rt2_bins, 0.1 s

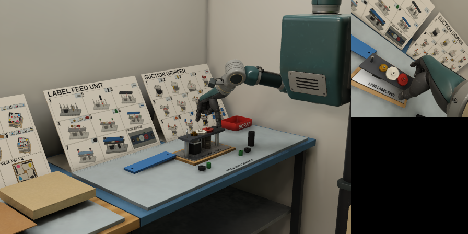R 546 -124 131, 2 0 -100, 100 -1 2, 63, tips 15 -7 124, 15 99 126, 6 43 74, -10 40 66, -21 39 60. Base. Camera -529 1175 597, 67 -70 -26, -72 -69 0

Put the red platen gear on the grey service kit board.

0 128 128 127 128 128 128 131 128 129 126 128 127 128 128 128 128 128 128 128 128 128 128 128 128 128
